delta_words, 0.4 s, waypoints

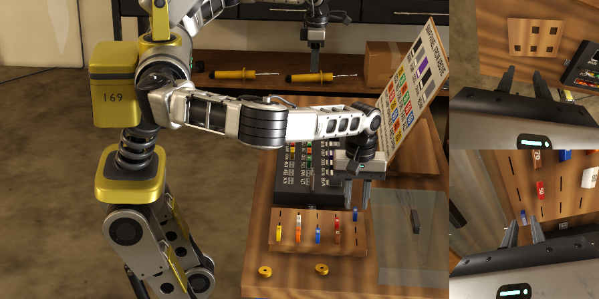R 291 851 1396, 0 100 0, -99 0 11, 26. L 257 745 1986, 0 100 0, -11 0 -99, 39. Base. Camera 913, 0 46 89, 100 0 0

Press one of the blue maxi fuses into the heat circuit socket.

R down 22 away 1 L right 0 B500500500
